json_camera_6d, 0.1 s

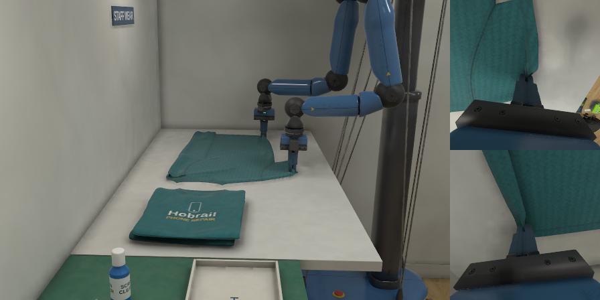R 180 -73 2257, -1 96 27, -100 -3 8, 4. L 246 65 1763, -1 96 27, 100 3 -8, 3. Base. Camera 559, 0 -96 -27
{"right": {"position": [0.180, -0.073, 2.257], "rotation": [-0.088, 0.271, -0.959, -0.996, -0.034, 0.081], "gripper": 0.004}, "left": {"position": [0.246, 0.065, 1.763], "rotation": [0.089, -0.271, 0.958, 0.996, 0.031, -0.083], "gripper": 0.003}, "base": [0.000, 0.000, 0.000]}

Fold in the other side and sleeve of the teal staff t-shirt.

{"right": {"position": [0.180, -0.075, 2.256], "rotation": [-0.088, 0.270, -0.959, -0.996, -0.032, 0.082], "gripper": 0.000}, "left": {"position": [0.246, 0.055, 1.761], "rotation": [0.089, -0.271, 0.958, 0.996, 0.030, -0.084], "gripper": 0.000}, "base": [0.000, 0.000, 0.000]}
